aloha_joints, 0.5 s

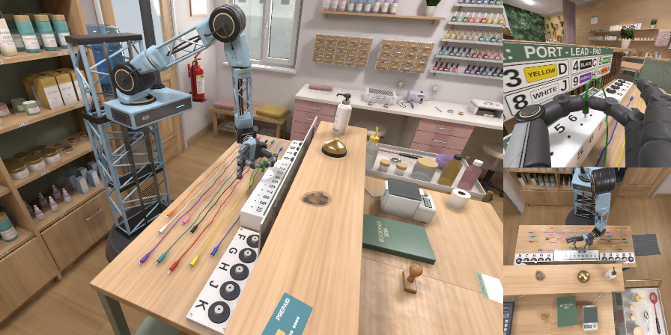R joints -18 57 7 121 -118 92 -95, 731 38 151, 77 -63 -4, -63 -77 0, 3, tips 0 -15 158, 30 95 176, 0 11 160, -30 95 176. Torso joints 590. Camera 1168 -727 682, -46 72 -52, 83 56 4
[-0.322, 0.992, 0.126, 2.109, -2.066, 1.604, -1.661, 0.02, 0.000, -0.015, 0.158, 0.030, 0.095, 0.176, 0.000, 0.011, 0.160, -0.030, 0.095, 0.176, 0.590]

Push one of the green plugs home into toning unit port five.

[-0.351, 1.052, 0.139, 2.034, -2.040, 1.620, -1.683, 0.00, 0.000, -0.008, 0.154, 0.030, 0.096, 0.176, 0.000, -0.002, 0.152, -0.030, 0.095, 0.176, 0.592]
